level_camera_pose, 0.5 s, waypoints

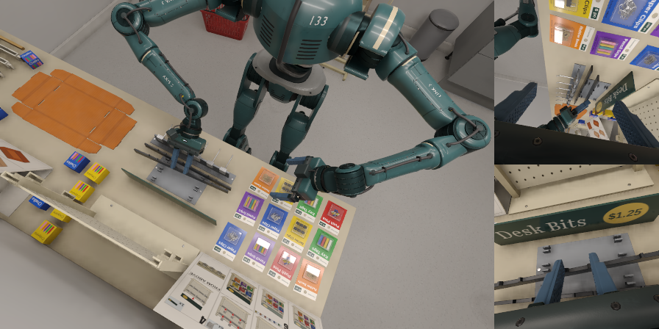R -155 803 332, -28 71 -65, -92 0 39, 36. L 169 689 262, -57 77 29, -46 0 -89, 110. Base. Camera 878, 8 91 40, 100 -9 0
R461701333472571435408500539036 L542672316443577529454500411110 B500500500

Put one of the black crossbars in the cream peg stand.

R453678318470571436409500542024
